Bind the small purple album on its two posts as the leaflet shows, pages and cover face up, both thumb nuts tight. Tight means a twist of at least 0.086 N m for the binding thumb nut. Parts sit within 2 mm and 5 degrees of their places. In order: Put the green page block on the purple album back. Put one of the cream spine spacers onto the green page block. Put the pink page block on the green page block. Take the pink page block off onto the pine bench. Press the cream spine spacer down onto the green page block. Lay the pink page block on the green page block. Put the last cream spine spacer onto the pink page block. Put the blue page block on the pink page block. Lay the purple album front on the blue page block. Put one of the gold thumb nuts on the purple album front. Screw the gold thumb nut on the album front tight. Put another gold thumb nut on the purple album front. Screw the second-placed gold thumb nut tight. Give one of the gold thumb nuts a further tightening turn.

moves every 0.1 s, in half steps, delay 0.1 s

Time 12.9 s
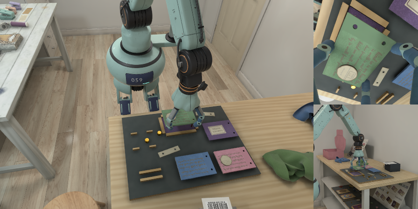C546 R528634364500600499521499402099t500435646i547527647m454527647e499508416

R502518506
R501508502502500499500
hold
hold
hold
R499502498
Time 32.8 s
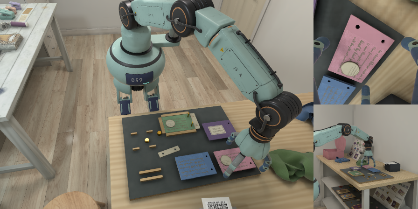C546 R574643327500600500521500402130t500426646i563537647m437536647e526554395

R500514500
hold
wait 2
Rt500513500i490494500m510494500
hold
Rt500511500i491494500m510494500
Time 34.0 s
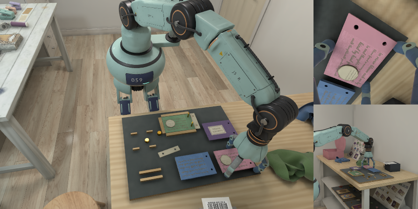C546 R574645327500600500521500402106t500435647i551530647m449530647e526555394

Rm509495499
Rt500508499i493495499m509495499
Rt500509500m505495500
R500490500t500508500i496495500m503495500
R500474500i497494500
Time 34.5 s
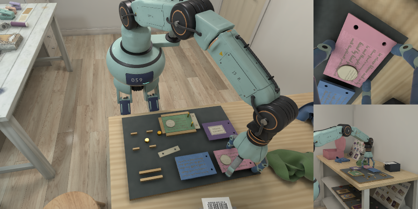C546 R574645327500600500521500402097t500436647i546529647m456528647e526555394

R497458503
R490448507502498499500i497493500m502494500
R473454522
R447472547500500500500
R427486563
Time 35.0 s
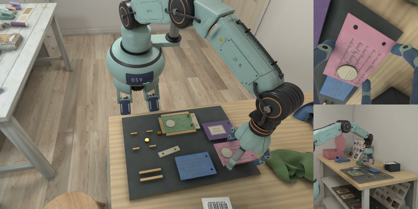C546 R571634329500600500522500402098t500436647i546528647m455527647e523545397

R420494569
R421498571
R419500571i498493500m501494500
R419500571
R419500571
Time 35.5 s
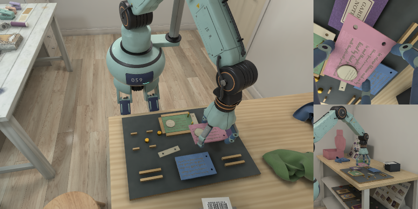C546 R547633350500600499521499402098t500435647i546527647m455527647e508517410

R423500566
R428504562
R445512547
R470524525
R490524509
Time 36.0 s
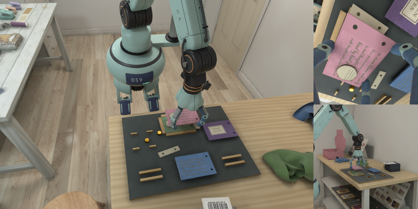C546 R529634365500600499521499402098t500435646i546527647m455526647e500508417

R499512502
hold
hold
hold
R501504498
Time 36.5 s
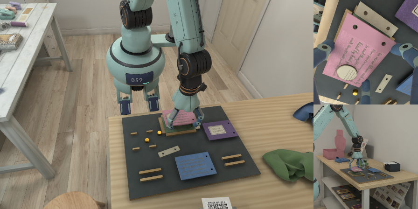C546 R528637366500600500521500402098t500435646i546527647m455526647e500509416

R501508498500498500500
R499510498
R500510500
R500510500
R500510500
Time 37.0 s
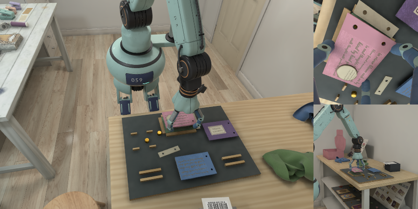C546 R528640365500600500522500402098t500435646i546527647m455526647e501511414

R500510500
R500508500
R500508500
R500510500
R500512500
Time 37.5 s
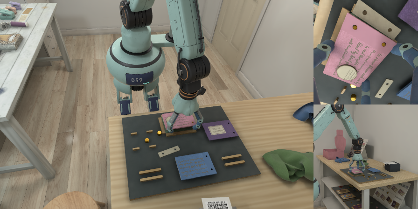C546 R528642365500600500522500402098t500435646i546527647m455526647e502512413

R500510500
R498510501i500496500m501494500
R500510500
R500500500
hold
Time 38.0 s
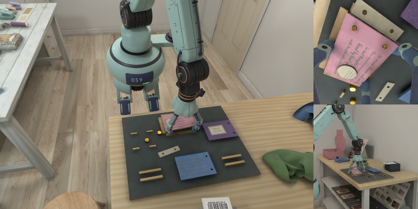C546 R528644365500600499522499402097t500435646i546526647m454526647e502513412

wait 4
Rt500506501i499497500m501496500
Rt500502500i500499500m500499500
Rt500499500i501501500m499501500
Rt500497500i503502500m497502500
Rt500496500i507504500m494503500
R500500500t500486499i520512500m481510500
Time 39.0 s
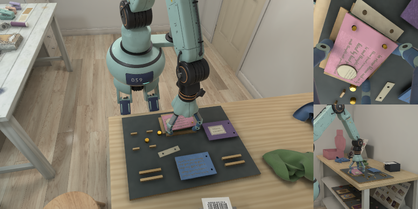C546 R528644365500600500522500402102t500432646i547527647m453528647e502513412

Rt500489500i524514498m481511500
Rt500495500i524514496m486508499
Rt500500501i507504499
Ri498499501
Ri494496502m499500500
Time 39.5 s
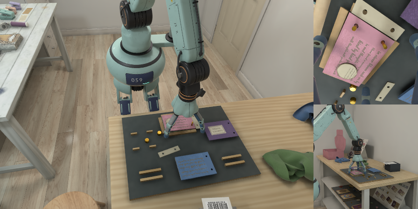C546 R528644365500600500522500402142t500422647i573542645m433539647e502513412

Rt500501500i496498501
hold
hold
R501494502499502504500t500506500i494496500m506496500
R499490504500504508500t500511500i490494500m510494500
R500492506500504506500t500510500i490494500m509495500
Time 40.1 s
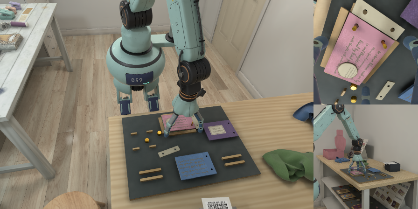C546 R528643366498600500521500402132t500426647i564537647m436537647e502512412

Rt500500501i497499501m503499501
R499500502t500507502i487493502m513493502
Rt500499500i499499500m502499500
R500500500t500501499
Rt500499499i501500499m499500499
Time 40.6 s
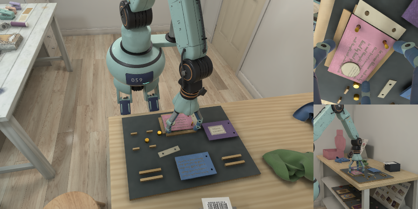C546 R528642367496600499520500402109t500434648i553531648m447531648e503512413

Rt500510500i487493500m513492500
Rt500501499i501501499m499501499
Rt500505499i499499499m501499499
Rt500509499i492495499m508495499
Rt500511500i491495500m509495500
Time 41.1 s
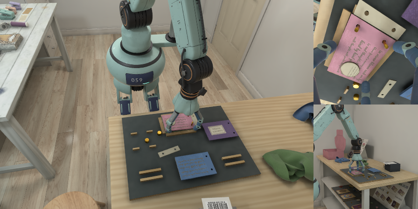C546 R528642366496600499520500402098t500441647i549528647m451528647e503512413

Rt500510500i491495500m509495500
Rt500508500i500499500
Ri501500500m500500499
Rt500495500i497497500m503498500
Rt500497500i492495499m507495499
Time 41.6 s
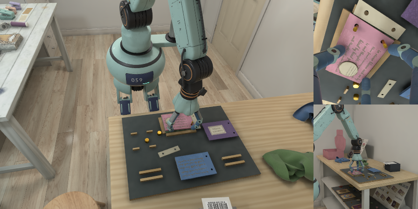C546 R528642366496600499520500402082t500452647i543526647m459525646e503512413

Ri491494499m508495499
Rt500505500i489493499m510493499
Rt500506500i491493499m509493498
hold
Rt500501500i493494499m504495498
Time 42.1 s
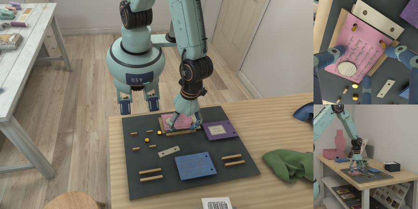C546 R528642366496600499520500402072t500454647i538524647m466523646e503512413

Rt500498500i495495499m502496499
R500500500500500500500m501496499
hold
Rt500502499i494495497m501499498
Ri494495497m502499497
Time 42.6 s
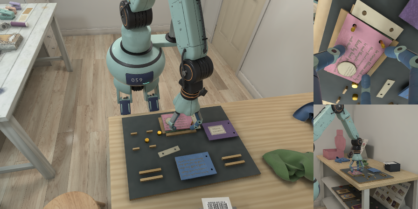C546 R528642366496600499520500402069t500453647i537523646m468518644e503512413

Ri498497500m498501501
R499500502t500493501i512504502m485508504
Rt500481501i522512502m475514504
R499500502i521512500
R499502502500502500500i518511499
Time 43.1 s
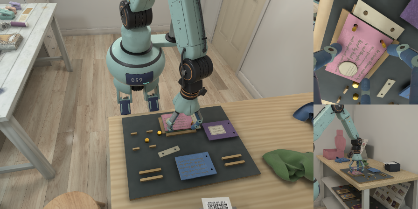C546 R528642366496600499520500402096t500442647i547527647m452528647e503512413

R499500502i506504499
Ri501500500
R498500501i498499501
R498500501
R499500502
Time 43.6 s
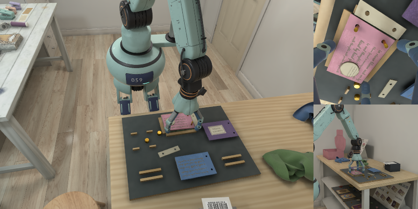C546 R527642367496600499519500402113t500436647i556533647m445532647e503511414

R499500502
hold
hold
R500502500
hold
R500502500
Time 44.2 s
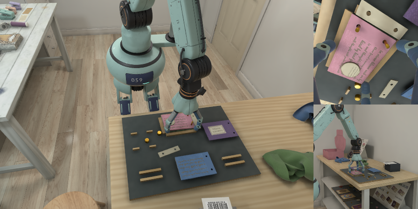C546 R527643367496600499519500402112t500436647i556532647m445532647e502511414

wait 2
Rt500502500i499499500m501499500
Rt500511500i491495500m509495500
R500502500t500511500
Rt500509500i491495500m509495500
Rt500494500i491494500m510494500
Rt500495500i500499500m501499500
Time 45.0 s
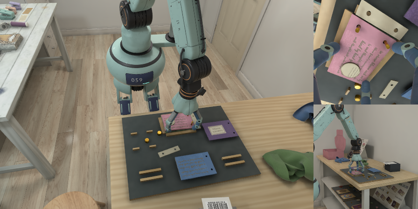C546 R527643367496600499519500402095t500444647i548528647m452528647e503512413

R500502500t500501500i496497500m504497500
Rt500506500i494496500m506496500
Rt500505500i494496500m505496500
Rt500508500i491494499m509494499
Rt500508500i491494499m508494499
